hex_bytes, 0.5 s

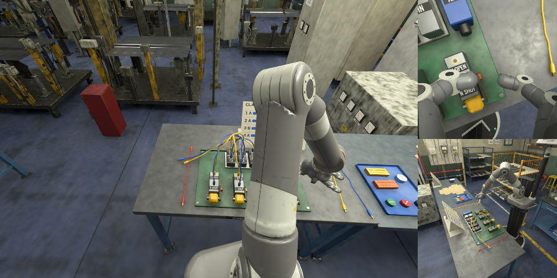R 475 741 494, 23 91 35, 89 -5 -45, 28, tips 0 -26 158, 30 125 157, 0 25 160, -30 125 157. Base. Head -13 45. Camera 905, 0 71 70, 100 0 0

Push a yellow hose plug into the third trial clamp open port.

75FCCDA2F84948975CD1F800800800800800800800800800800800800800800800800800
